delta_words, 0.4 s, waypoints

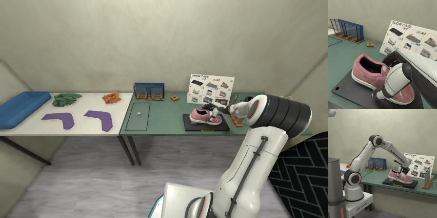R 349 663 639, -43 90 9, -2 -11 99, 108, tips 21 2 177, 30 131 178, 5 131 178, -18 132 173, -39 132 153. Base. Camera 763, 0 68 73, 100 0 0

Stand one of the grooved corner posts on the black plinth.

R up 99 open 1t500500500i500500500m500500500r500501499l500502500
